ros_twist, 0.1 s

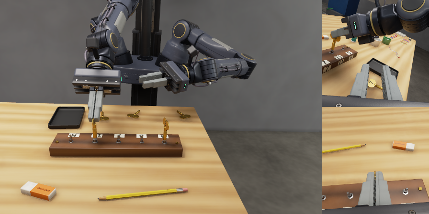R 820 -67 94, 81 7 -58, 9 -100 0, 1. L 630 37 120, 45 -89 -9, -84 -46 28, 19. Camera 1334 72 356, -91 2 -41, 0 100 7

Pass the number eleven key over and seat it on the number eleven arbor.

right_twist: {linear: {x: 0.001, y: 0.001, z: -0.020}, angular: {x: 0.00, y: 0.00, z: 0.00}}
right_gripper: {position: 0.000}
left_twist: {linear: {x: 0.000, y: 0.000, z: 0.000}, angular: {x: 0.00, y: 0.00, z: 0.00}}
left_gripper: {position: 0.019}
